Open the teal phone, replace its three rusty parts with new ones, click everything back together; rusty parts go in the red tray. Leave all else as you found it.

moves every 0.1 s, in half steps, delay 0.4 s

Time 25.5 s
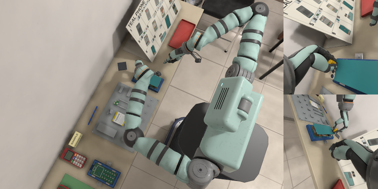C573 R541793383500600500400500494000t527568576i518589604m504534554e630728411 L495797371499600501533501405006t513472605i520455606m505453605e489756276

L500496496
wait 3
L485496474
R497496495 L469498449
R477498475500494500500 L456498430
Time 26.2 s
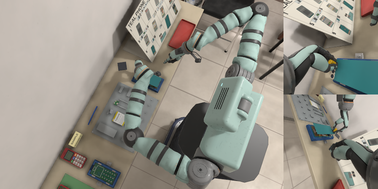C573 R541793383500600500400500494000t527568576i518589604m504534554e630728411 L495797371499600501533501405006t513472605i520455606m505453605e489756275

R455498453500486500500 L446498420499500498500t500485495
R437500439500480500500 L444498416t501484494i498510496m500506497
R426500429500478500500 L444498416t501482493m500507497
R421500423501478502500 L446498415499502498500t501481492i497511495m500508496
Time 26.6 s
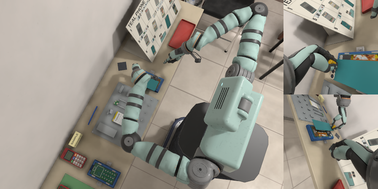C573 R540793382500600500400500493000t527568576i518589604m504534554e630729411 L490797364499600501533501405006t513472605i520455606m505453605e486756270

R422498420501478502500 L446498415t501482493m499508496
R423498422501476502500 L446498415
R423500424501476502500 L446496415t502485495i497508497m499507497
R422500425500478500500 L446498415t502487496i497507497m500506497
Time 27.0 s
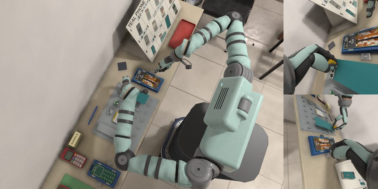C573 R526794369500600500402500478000t527568576i518589604m504534554e612753417 L477797346500600501532501405005t513471604i522455606m506453605e480757252

R422500426498478501500 L444498416499500498500
R422500426499478503500 L445498418
R422502426499478503500 L446498420t503487496
R422502426498476501500 L450500424
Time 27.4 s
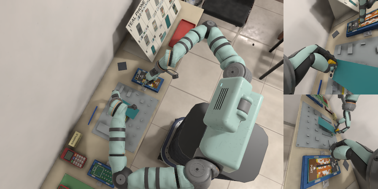C573 R508795352500600501408501461000t527568576i518589604m504534554e585764412 L465797328500600501532501405005t512471604i521455606m505453605e478757234

R422500426498476501500e423514424 L456504432500502500500t503486495i498508497
R422500429499478503500 L469514449
R422502431497478504500 L481522469
R429504434497478504500 L491528486t502487496
